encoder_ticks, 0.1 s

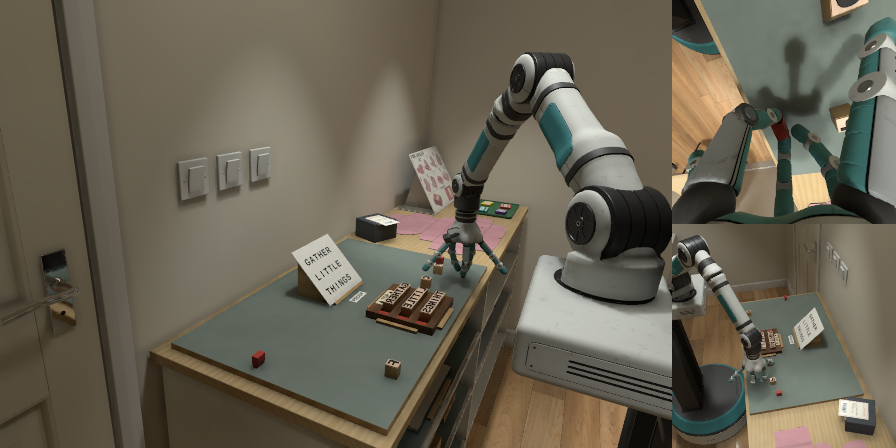R joints 55 46 94 -4 42 18, 377 -469 53, -5 0 -100, 34 -94 -2, 22, tips 0 -19 147, 110 -36 132, 10 14 146, -11 17 147, -110 -36 132. Torso joints 702. Base. Camera 131 809 566, 45 -85 -30, -88 -47 3
2673,2569,3114,2007,2529,2251,22,0,-19,147,110,-36,132,10,14,146,-11,17,147,-110,-36,132,702,0,0,2048

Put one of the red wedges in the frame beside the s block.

2650,2516,3172,1996,2524,2203,7,0,-16,146,109,-36,133,10,14,146,-10,12,145,-107,-35,134,702,0,0,2048
